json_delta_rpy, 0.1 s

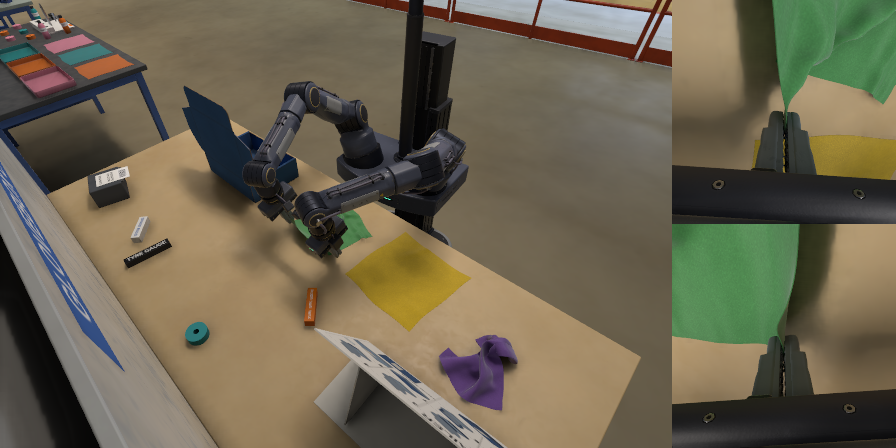R 556 -62 854, -29 2 -96, 95 -8 -29, 2. L 574 148 853, -30 2 -95, -95 8 30, 2. Base. Camera 1095 649 1675, -52 -49 -70, -64 77 -6

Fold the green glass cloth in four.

{"right": {"position": {"x": 4.4, "y": -0.2, "z": -4.2}, "rotation": {"roll": 0.2, "pitch": 0.8, "yaw": -0.4}, "grip": 0.05}, "left": {"position": {"x": 3.7, "y": 0.2, "z": -3.9}, "rotation": {"roll": 0.1, "pitch": 1.1, "yaw": 0.0}, "grip": 0.00}}
